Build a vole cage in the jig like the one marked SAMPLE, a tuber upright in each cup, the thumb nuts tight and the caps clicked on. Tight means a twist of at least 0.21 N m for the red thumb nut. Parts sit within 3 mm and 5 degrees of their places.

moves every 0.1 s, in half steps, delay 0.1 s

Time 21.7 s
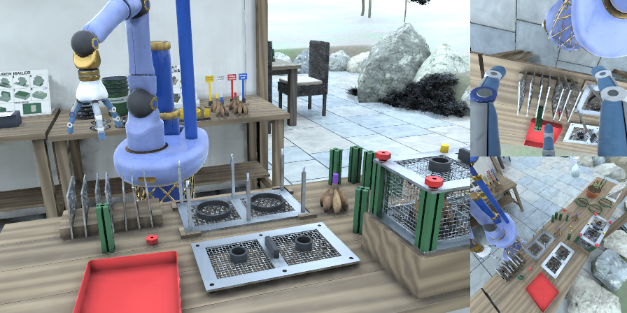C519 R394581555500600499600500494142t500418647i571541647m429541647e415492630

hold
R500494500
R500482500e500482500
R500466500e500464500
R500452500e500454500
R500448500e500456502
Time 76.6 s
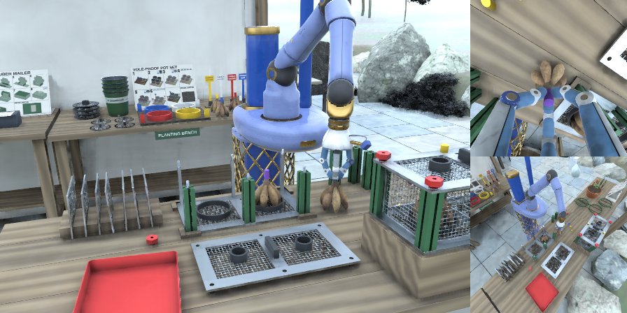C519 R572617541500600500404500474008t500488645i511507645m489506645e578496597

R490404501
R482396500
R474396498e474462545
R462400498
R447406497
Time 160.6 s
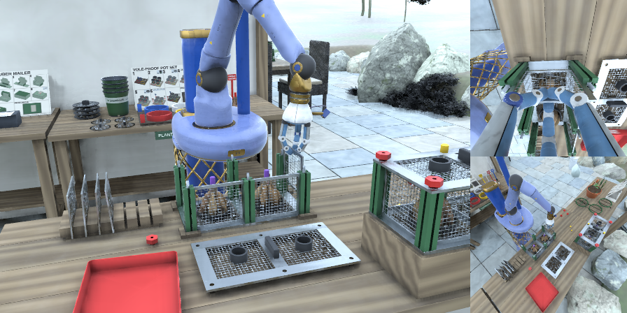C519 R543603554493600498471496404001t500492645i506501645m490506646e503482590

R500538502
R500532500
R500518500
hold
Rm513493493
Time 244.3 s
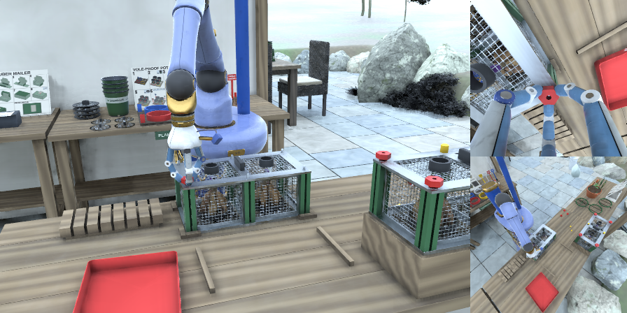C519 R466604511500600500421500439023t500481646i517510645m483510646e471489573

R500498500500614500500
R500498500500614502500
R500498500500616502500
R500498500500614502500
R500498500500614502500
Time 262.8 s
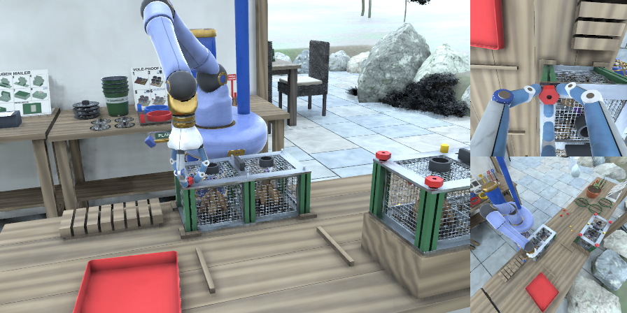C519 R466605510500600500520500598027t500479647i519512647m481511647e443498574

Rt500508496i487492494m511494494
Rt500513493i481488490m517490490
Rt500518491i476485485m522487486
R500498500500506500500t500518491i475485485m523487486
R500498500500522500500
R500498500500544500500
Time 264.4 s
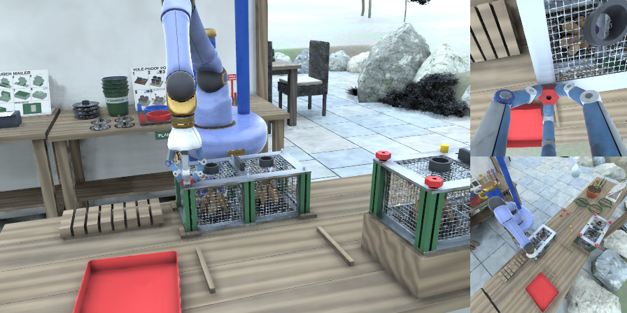C519 R466605510500600500586499449022t500481645i517510646m483509645e459491573

R502496500500616500500e526496500
R500496500500616500500
R500496500500616502500
R500496500500618502500
R500496500498618502500
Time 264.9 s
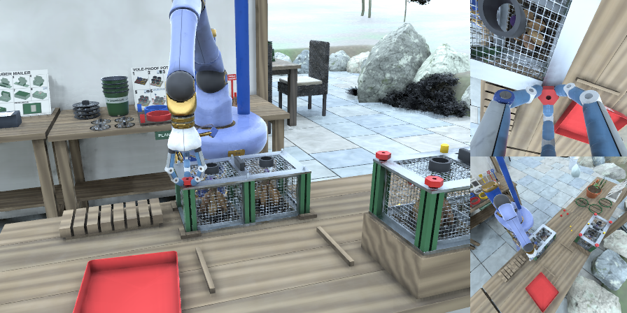C519 R466605510500600500497500400022t500480645i517510646m483509645e467490573

R500496500498616502500
R500496500500616502500
R500496500500618500500
R500496500500618500500
R500496500500616502500
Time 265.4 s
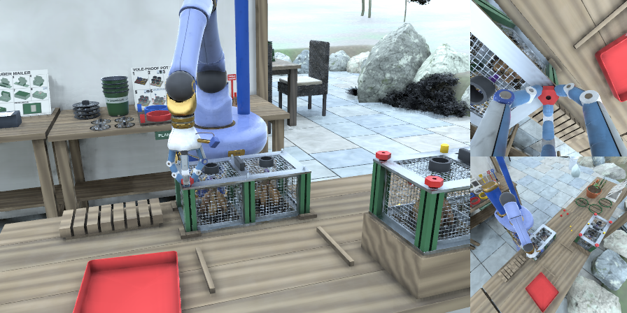C519 R466605510500600500411500454022t500481645i517510646m483509645e476490572

R502496500500616502500
R502496500500616502500
R500496500500618500500
R500496500500618500500
R500496500500618502500
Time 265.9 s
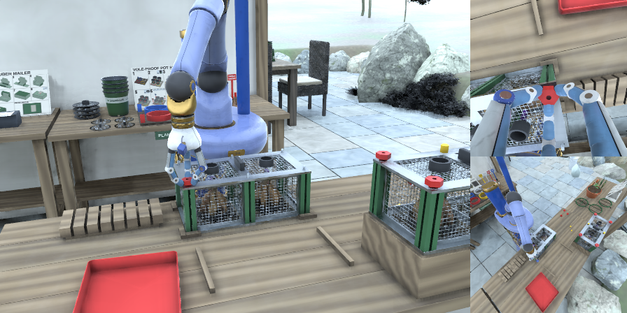C519 R466605511501600500416500555022t500481645i517509646m484510645e484491571

R500496498500610502500
R500496498500584502500
R498496498500552500500i464486475m526478478
R496496498500524500500
Rt500524486i461489475m522475479
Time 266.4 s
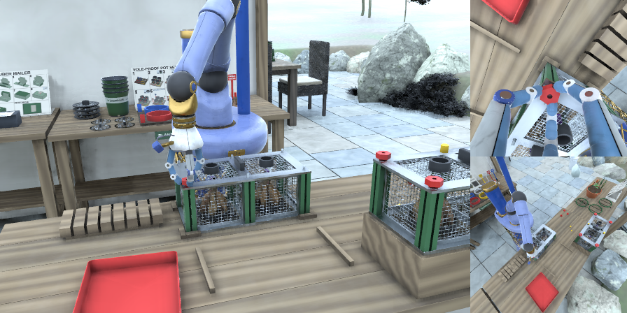C519 R466606511500600500474500597023t500481645i521506646m488514645e492493570

hold
Ri460490475m522474479
Rt500517492i472490485m518484487
Rt500504499i493498498m504496498
Rt500499500i501500500m500501500
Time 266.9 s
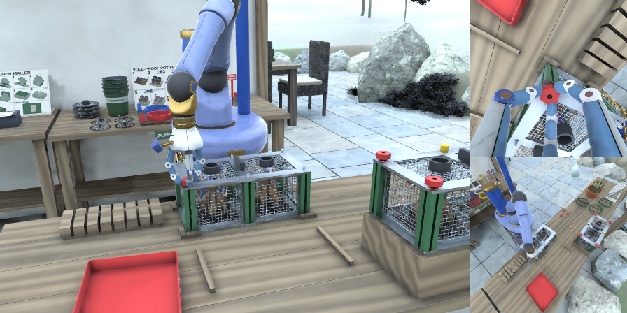C519 R466605511500600500475500597023t500481645i521506646m488513645e492494570

Rt500499500i501500500m499501500
Rt500498499i502500499m499500499
R498498500500500500500t500498500i502501500m499500499
Rt500493500i505505500m493501499
Rt500491501i505507501m489501500
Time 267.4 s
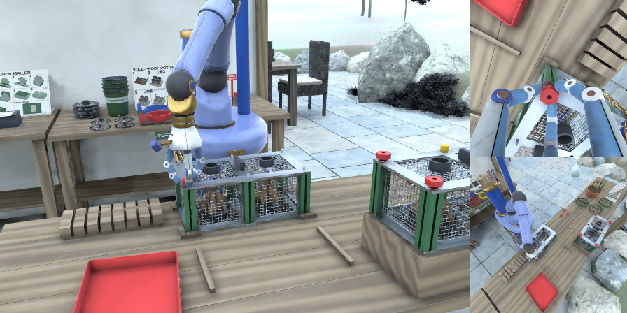C519 R465605510500600500476500597031t500477645i524507646m484516646e492493570

Ri503507500m489500500
Rt500497501m494500501
Ri500503500m498499501
hold
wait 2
R500478502t500499500
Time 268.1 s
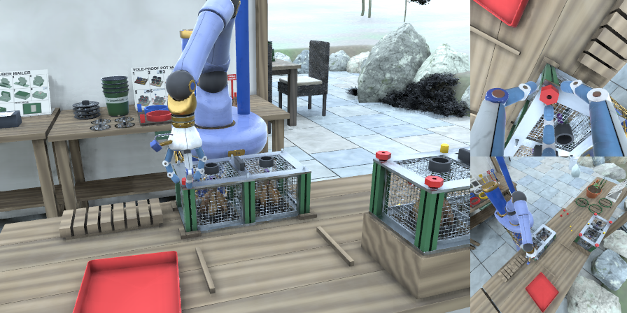C519 R466605510500600500476500597045t500470647i527515647m473516647e492493570

R500454502e492478523
R500444502
R498452500
R500470498
hold
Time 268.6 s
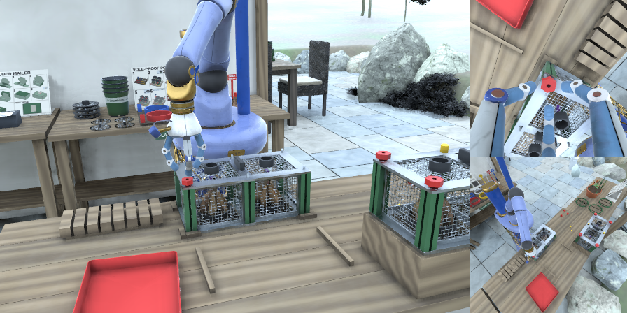C519 R466595511500600500476500597046t500469647i527515647m474516647e491489575

hold
hold
B500502500
B500507500
B500516500
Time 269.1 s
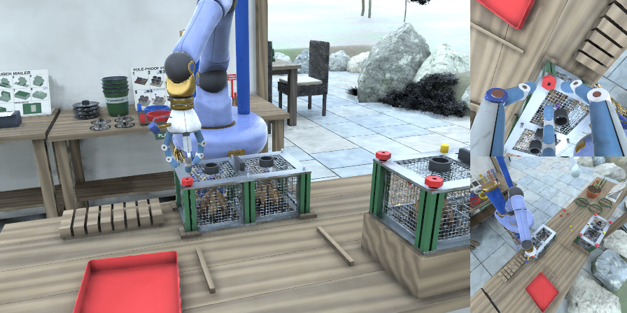C519 R466594510500600500476500597046t500469647i527515647m474516647e491489575

B500525500
B500532500
B499539500
B499545500
B500550500
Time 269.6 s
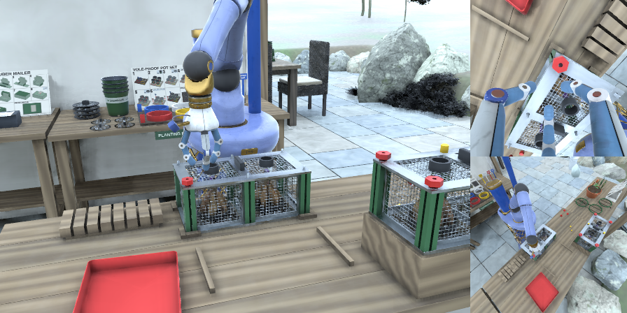C519 R479594514500600500476500597046t500469647i527515647m474516647e504489579

B500553501
B500554501
B499554500
B499554500
B500551500
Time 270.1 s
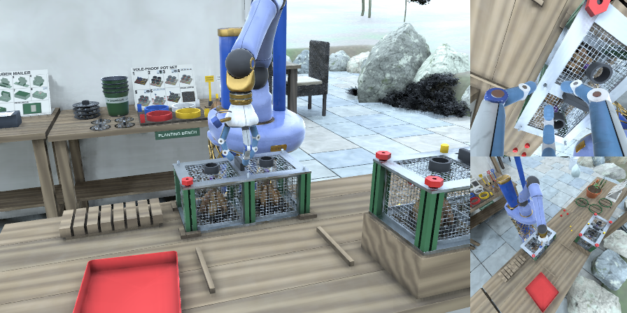C519 R505594522500600500476500597046t500469647i527515647m474516647e530489586

B500546500
B500541500
B499535500
B500527500
B500518500
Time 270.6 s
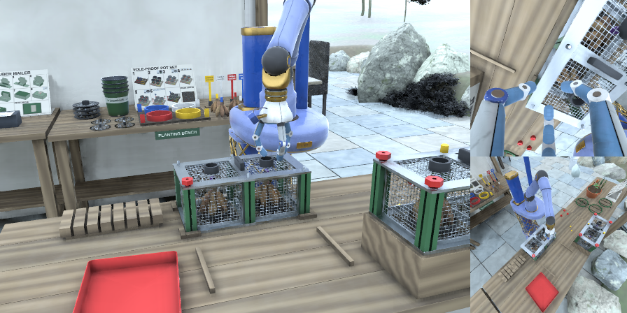C519 R528594528500600500476500597046t500469647i527515647m474516647e553489593

B500509500
hold
hold
hold
hold
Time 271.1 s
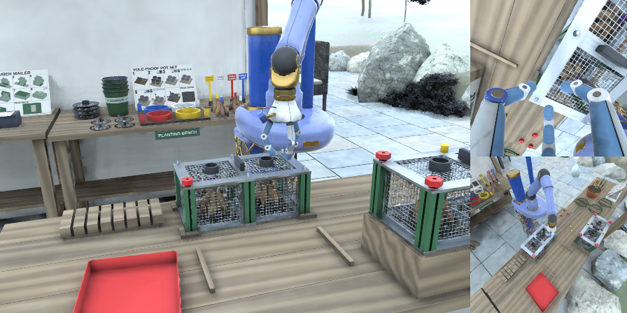C519 R532594530500600500476500597046t500469647i527515647m474516647e558489594

hold
R502500502500496500500
R519500510500482500500t500497500i502502500m497501500
R542500520500462500500
R567506530500440500500
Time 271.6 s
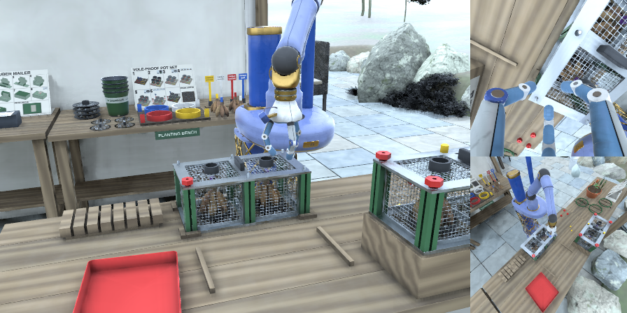C519 R534594530500600500471500596047t500468647i527516647m473516647e558488595

R584516538500424500500m499501500
R592522541500414500500i501500500
R595524545502410500500
R595524545502412498500
R595524543502412498500
